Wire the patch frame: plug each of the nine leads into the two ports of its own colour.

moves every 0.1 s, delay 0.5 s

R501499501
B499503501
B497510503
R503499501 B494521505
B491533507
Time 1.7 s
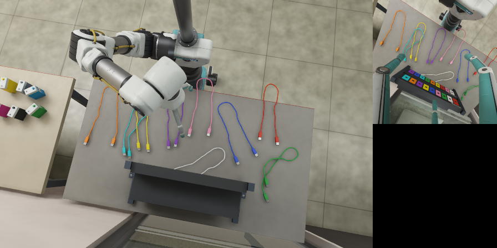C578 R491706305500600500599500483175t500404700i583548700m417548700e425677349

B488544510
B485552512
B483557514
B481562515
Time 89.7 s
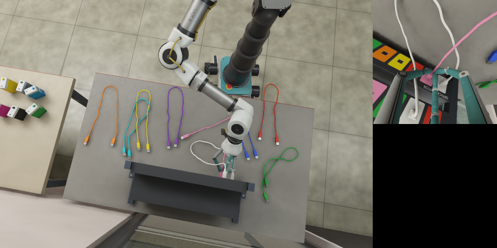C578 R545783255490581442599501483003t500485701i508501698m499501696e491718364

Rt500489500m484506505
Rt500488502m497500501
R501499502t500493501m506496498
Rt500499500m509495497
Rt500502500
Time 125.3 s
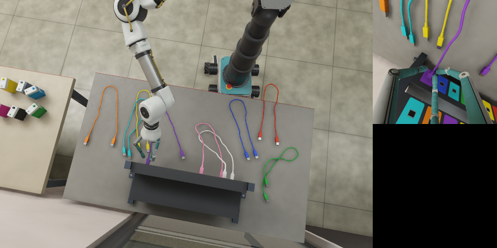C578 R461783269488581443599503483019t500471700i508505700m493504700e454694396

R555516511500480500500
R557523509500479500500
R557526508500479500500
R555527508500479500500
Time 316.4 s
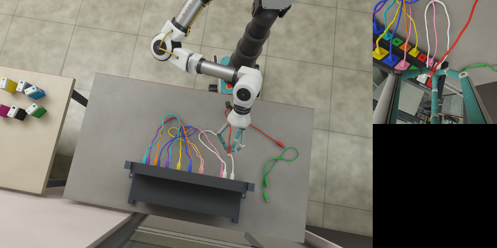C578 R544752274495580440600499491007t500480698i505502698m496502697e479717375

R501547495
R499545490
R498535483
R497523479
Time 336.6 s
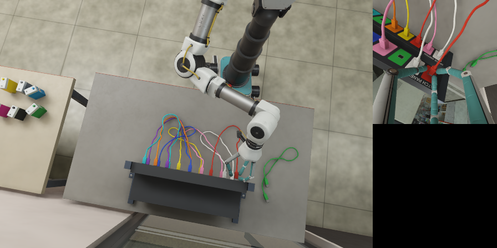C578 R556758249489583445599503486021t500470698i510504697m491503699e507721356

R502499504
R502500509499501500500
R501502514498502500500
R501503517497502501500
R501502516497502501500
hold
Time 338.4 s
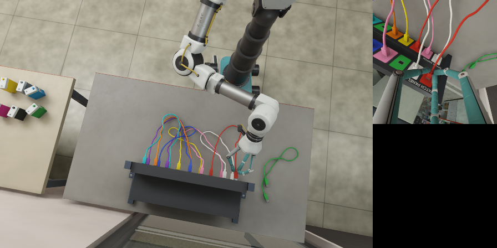C578 R556759254487581443598504483006t500482700i504501697m495503698e505723359

Rm511482492
Rm509480492
hold
hold
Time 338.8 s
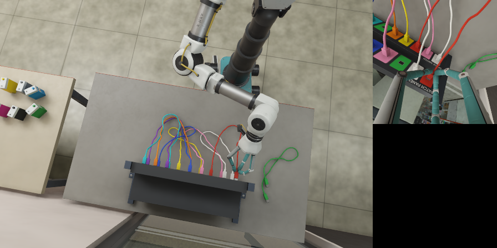C578 R556759255487581443598504483004t500487700i505503698m496506698e505723359

R501498499
R500497496
R500497492
R499497488
R498497483m506492496
R496497478m508488495
R496497479m510484493
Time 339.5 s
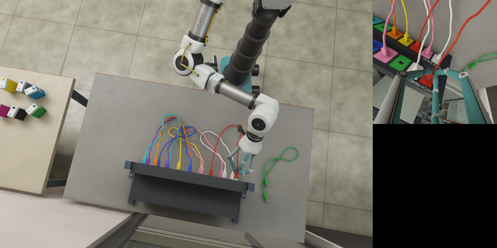C578 R557759254487581443599504483004t500487701i505502698m496505698e505723359

Rm509480492
R499500490m509480492
R500501496
R500501499
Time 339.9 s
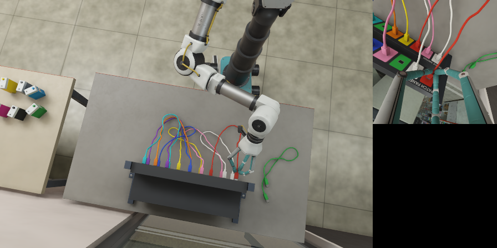C578 R556759253487582444598504483004t500487700i506503698m497506698e506722358

R500501502
hold
Rm506492497
Rm508488495
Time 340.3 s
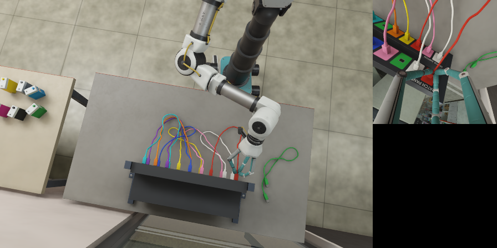C578 R556758252487582444598504482004t500487700i506502698m497505698e507722357

Ri495498498m511484493
R501500500m510481492
Rm509480492
Rt500492499i502502502m504486495
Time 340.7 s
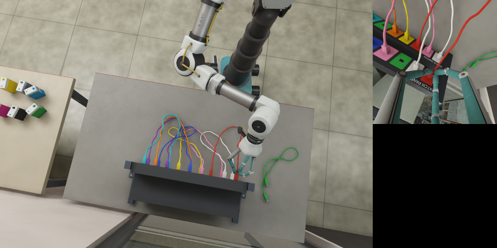C578 R556759253487581443598504483004t500487700i505502698m496505698e506723358

Rt500494497m502488495
Rt500494497m500490496
Rt500492498m499496498
Rt500487501m498502501
Rt500488503m496506503
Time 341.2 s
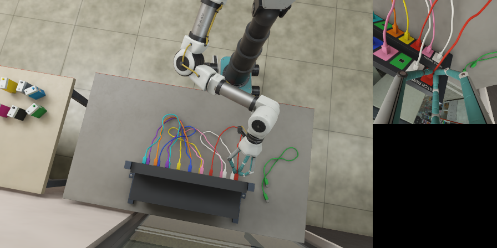C578 R557759253487581443599503483005t500485700i506502698m496504698e506723358

R499499501t500495502m496509504
Rt500501501m497509504
Rm499504502
Rt500502500m500496500
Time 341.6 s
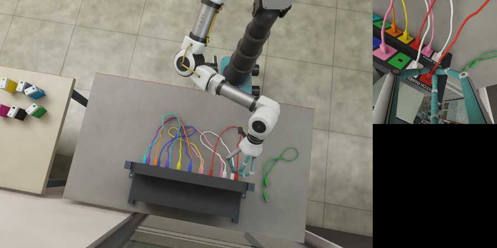C578 R557759252488581443599503483015t500473697i507505700m496503696e505723358

Rt500502500m501493499
Rm501494499
hold
Rm500496500
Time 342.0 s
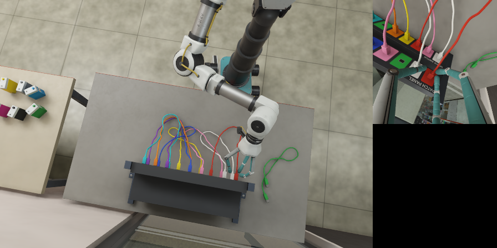C578 R556759252487581443598503483024t500469700i507505700m492513700e505723358

R501497502m500495500
R502490505m501494499
R505483509m501494498
R516479514502500500500
R529483518505500500500m502497498
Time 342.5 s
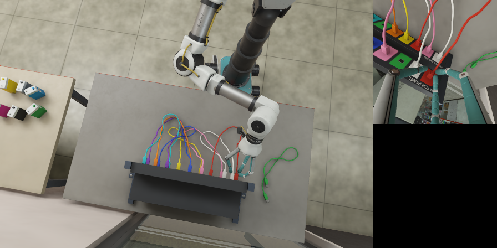C578 R556759252487581443599503483019t500471700i507505700m492506700e505723358

R544497517508500501500m500503501
R553511515510500501500m499504502
R558522513511500501500
R558526512511500501500
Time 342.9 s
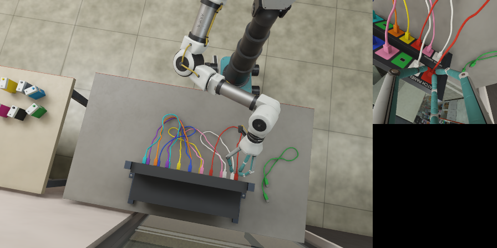C578 R557755254487581443599503483018t500471700i507505700m493500698e506722358

R558528512511500501500m500501500
R558529512512500501500
R558530512512500500500
R557530512512499500500
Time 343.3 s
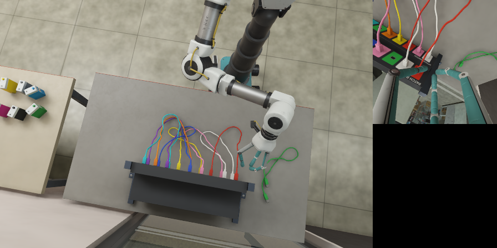C578 R572757260487586451598506484018t500471700i507505700m492503700e518723353

R557529512511499500500
R557529512511499500500
R558529512511499500500
R558530512511499500500
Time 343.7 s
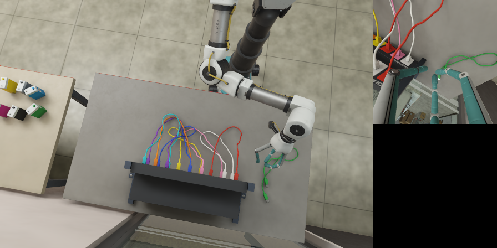C578 R591767264486592463598509484018t500471700i507505700m493504700e535723349

R556530511511499500500
R552529511510499500500
R540527509507499500500
R527523507505500500500
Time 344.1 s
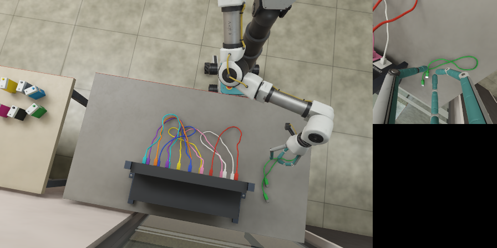C578 R609778268486596475598511487018t500471700i507505700m493504700e553720348

R514516504
hold
hold
hold
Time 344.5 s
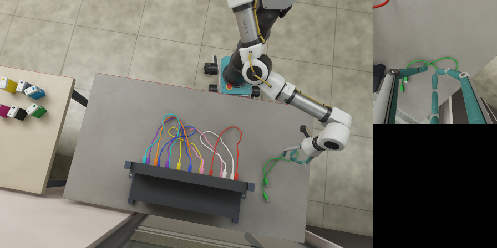C578 R626788272486598487599513489018t500471700i507505700m493504700e573713348

hold
hold
hold
hold
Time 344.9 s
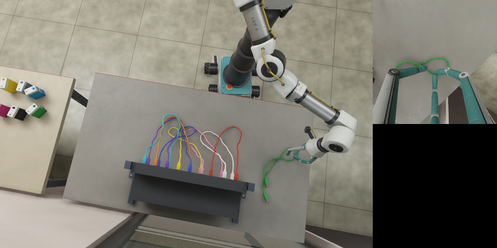C578 R630792273486598489599513489018t500471700i507505700m493504700e580710349

R499499502
hold
hold
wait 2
R500508501
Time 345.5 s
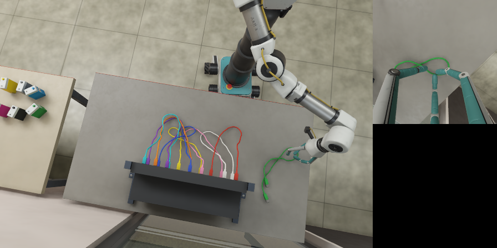C578 R630792273486598489599513489018t500471700i507505700m493504700e579710349

R500516501
R501521502
R501520506
R504513518
R505507530
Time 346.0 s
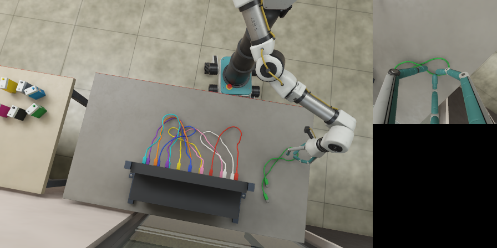C578 R630793273486598489599513489018t500471700i507505700m493504700e579710350

R507502541
R507499546e475532513
R509499548
R509499547
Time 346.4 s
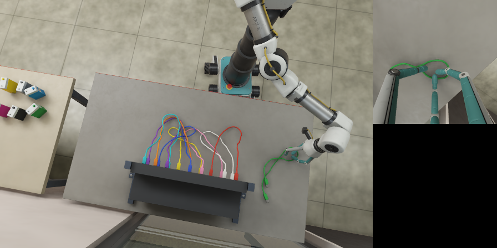C578 R630799274486598489599513489018t500471700i507505700m493504700e582711351

R509499547
R509499547i501500500
R509499547
R509499548
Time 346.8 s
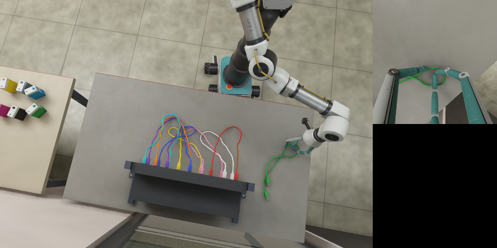C578 R632800288486598489599513489018t500471700i507504700m493504700e573722356

R509499547
R509500547
R510499547
R509498545
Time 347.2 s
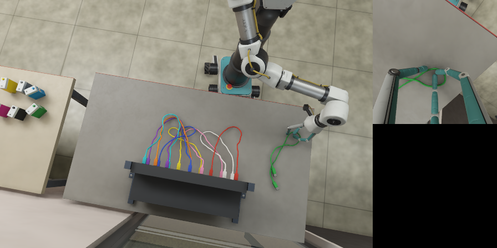C578 R635800303486598489599513489018t500471700i507504700m493504700e570730362

R507490533
R504482518
R501474503e501495493
R500472496e499491486
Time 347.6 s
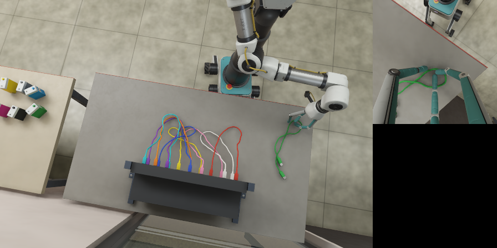C578 R638800318486598489599513489018t500471700i507504699m493504700e568736369

R499479495e498491486
hold
hold
R501498501
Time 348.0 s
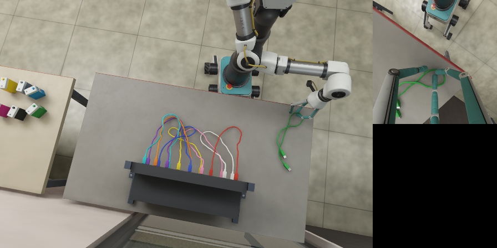C578 R640796326486598489599513489018t500471700i507504699m493504700e568738372

hold
hold
hold
R499499494498497500500
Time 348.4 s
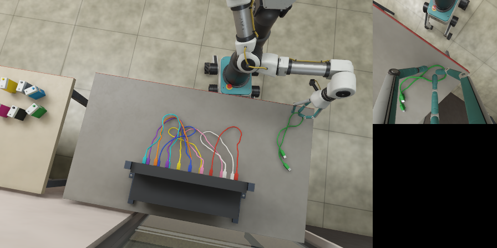C578 R639791324486598489599513489018t500471700i507504699m493504700e568736369

R497499487496494500500
R493499476493490500500
R491499467491487499500
R488499460490484498500
R488499457489482497500
R486500455489481497500
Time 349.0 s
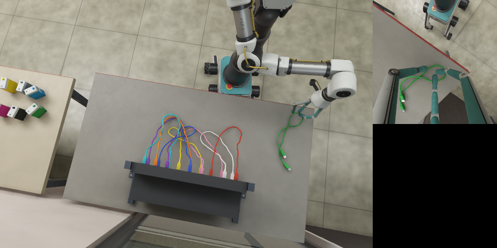C578 R639791323486598488599513490018t500471700i507504699m493504700e567736368

R486500455488481496500
R486499455488481495500
R486499455489481495500
R485499454489481494500
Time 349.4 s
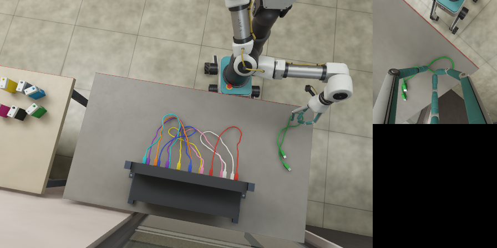C578 R637790312490597477599511504018t500471700i507504699m493504700e560734363

R485499454490481494500
R484500454490482493500
R485499454491482492500
R485500455491482492500
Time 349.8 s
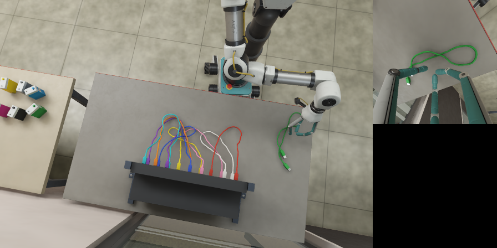C578 R633790296500593464597509523018t500471700i507504699m492504700e548732358

R486501457492482492500
R488506464493485493500
R491510474495489495500
R495509485497494497500
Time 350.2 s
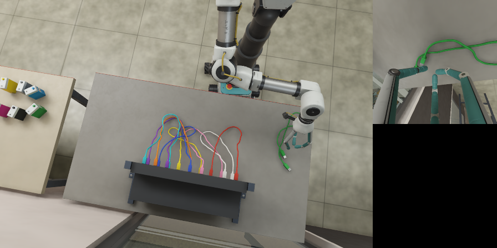C578 R629790280515588455590506542018t500471700i507504699m492504700e536729355

hold
hold
hold
hold
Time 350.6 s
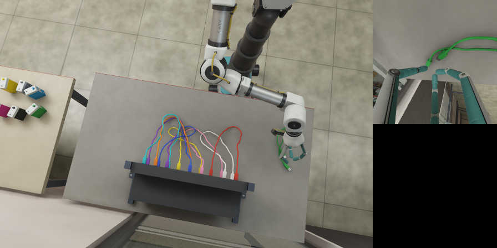C578 R625791266531583453581503558018t500471700i507504699m492504700e528726353

hold
hold
R502499501
hold
